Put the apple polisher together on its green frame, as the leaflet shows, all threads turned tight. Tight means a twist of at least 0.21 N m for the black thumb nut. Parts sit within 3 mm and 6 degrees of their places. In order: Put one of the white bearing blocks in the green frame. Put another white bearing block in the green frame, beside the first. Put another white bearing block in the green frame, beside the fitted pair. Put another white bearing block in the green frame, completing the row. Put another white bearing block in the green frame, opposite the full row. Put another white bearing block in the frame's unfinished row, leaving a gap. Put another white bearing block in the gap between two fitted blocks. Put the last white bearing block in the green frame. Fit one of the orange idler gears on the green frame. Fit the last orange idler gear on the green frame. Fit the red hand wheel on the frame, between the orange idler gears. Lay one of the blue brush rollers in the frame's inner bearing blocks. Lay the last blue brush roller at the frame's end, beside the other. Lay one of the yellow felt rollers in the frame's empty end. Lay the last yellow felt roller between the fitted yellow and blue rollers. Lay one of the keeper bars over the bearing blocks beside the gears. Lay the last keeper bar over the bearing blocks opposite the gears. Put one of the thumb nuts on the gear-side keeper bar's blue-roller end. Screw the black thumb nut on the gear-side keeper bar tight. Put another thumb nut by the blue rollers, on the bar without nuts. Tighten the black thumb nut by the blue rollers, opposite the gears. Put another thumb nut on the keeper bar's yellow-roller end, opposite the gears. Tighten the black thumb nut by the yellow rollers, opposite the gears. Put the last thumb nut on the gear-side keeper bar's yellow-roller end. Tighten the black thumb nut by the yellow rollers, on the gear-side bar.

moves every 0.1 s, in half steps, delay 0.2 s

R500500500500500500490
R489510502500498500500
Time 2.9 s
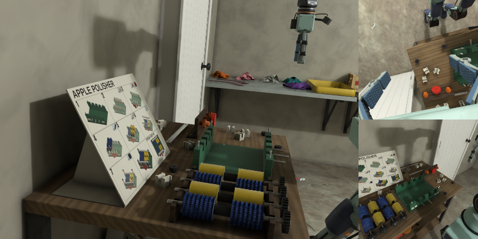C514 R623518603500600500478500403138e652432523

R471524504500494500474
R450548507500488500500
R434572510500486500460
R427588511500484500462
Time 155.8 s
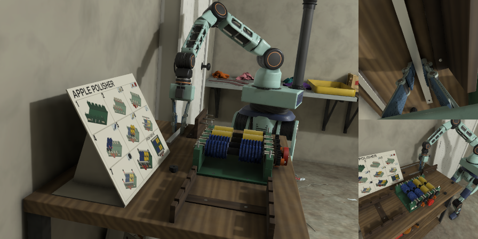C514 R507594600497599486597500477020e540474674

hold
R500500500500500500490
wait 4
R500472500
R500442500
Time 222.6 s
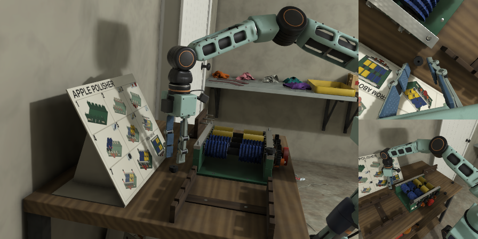C514 R504589496500600500560500420046e582490524

hold
R500500500
R501500501500500500472
hold
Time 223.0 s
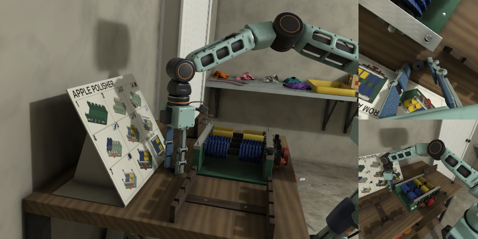C514 R504594496500600500557500418046e581492524

R500500500
hold
hold
hold
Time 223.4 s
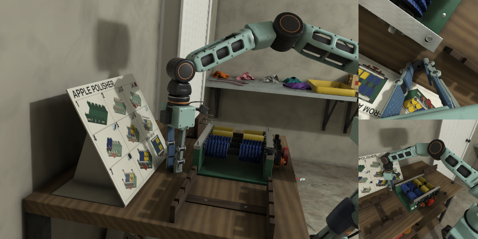C514 R504594496500600500557500418026e581492524

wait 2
R500476500500496500500
R500446500500490500500
R500416500500476500500
R500396500500460500500
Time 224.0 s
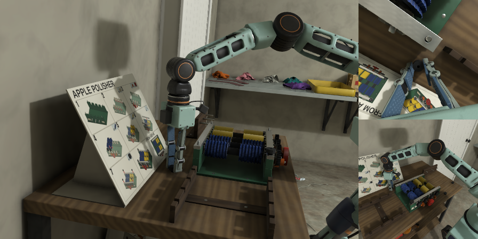C514 R504590496500600500559500419026e582490524

R500382500500450500500
R501378501500442500500
R507392502501430499500
R513412502501420499500e512478511
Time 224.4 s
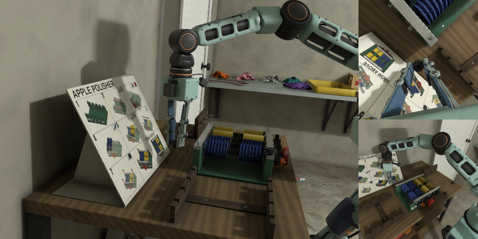C514 R504567496499600500581500441026e587480525

R518440502499412499500
R521466505499410499500
R524488506500408500500
R527504503500408500500
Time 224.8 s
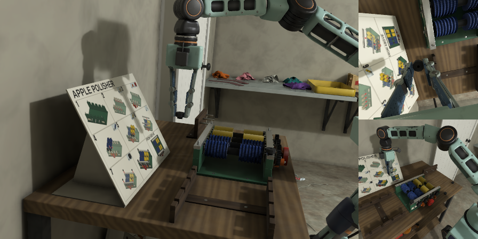C514 R507550497500600500600500499026e590475528

R528516504501408499500
R527522506500408500500e508504536
R528528504499410499500e509508540
R529532506499410499500e508510539
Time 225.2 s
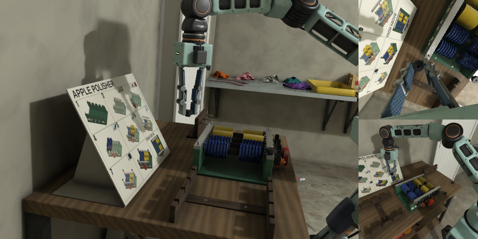C514 R513551498500600501577499563026e593474535

R527538506500408500500e505514536
R524542506500410500500e504518534
R520546504500422500500e498522528
R511544501500440500500e496524520
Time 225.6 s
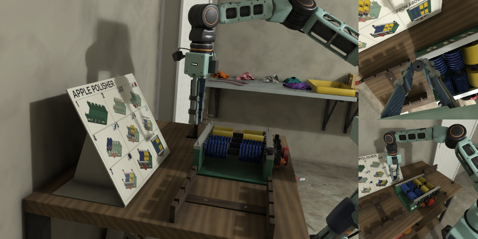C514 R519559499500600500520500598026e594477543

R506528500500466500500
hold
hold
R499504501500500500500
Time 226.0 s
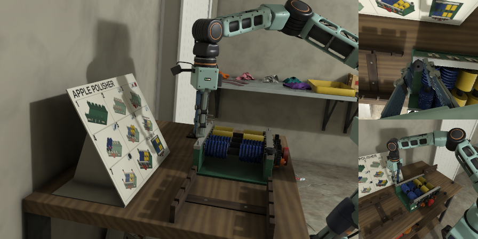C514 R521566499500600500483500599026e593480546

R497512500499498499500
R497518500
R500518500
R500512500
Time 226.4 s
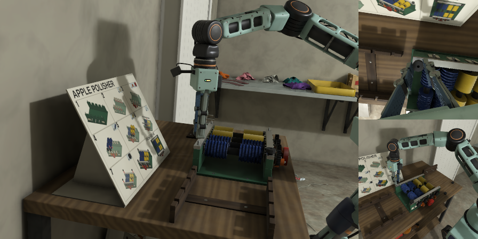C514 R521568499501600500482500598026e593481546

hold
hold
hold
R500504500
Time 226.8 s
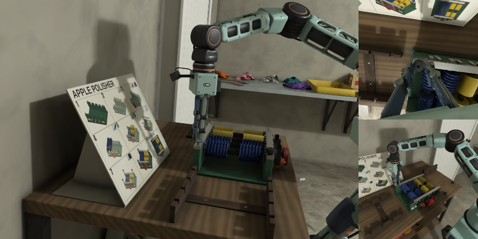C514 R521570499501600500482500598026e592482546

R500506500501508501500
R500504500500548500500
R499500501500592500500
R499500501500612500500e505478485
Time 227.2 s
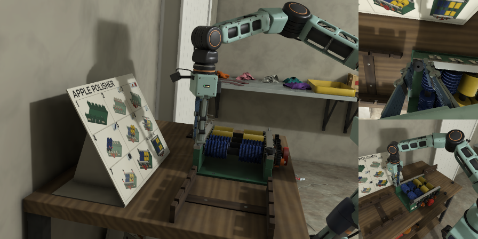C514 R521570499501600500497500600026e593481546

R499500501500618500500
R499500501501620501500
R499500501501618501500e505476479
R499500501500616500500
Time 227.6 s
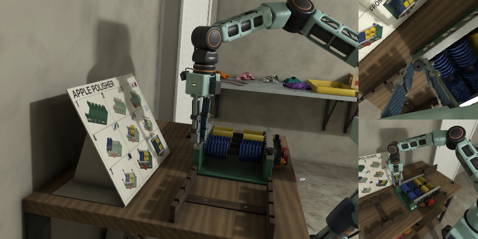C514 R521571499500600500574500567026e594475541

R499500501500616500500
R499500501500618500500
R499500501501618499500
R499500501501618499500e502482472
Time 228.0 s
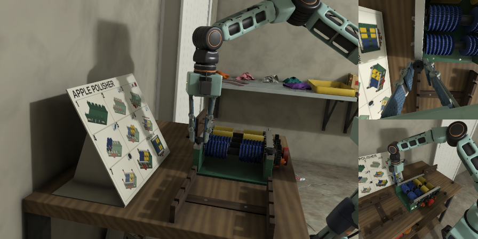C514 R522571499500600499599500485026e595470536

R499500501500618500500
R499500501500616500500
R496500501500618500500
R496500501500618500500
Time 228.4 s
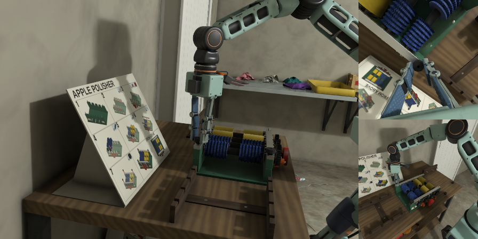C514 R522571499500600500552500414026e596466530

R496500501500616500500e503490470
R496498501500618500500
R497498503500618500500
R497498503500616500500
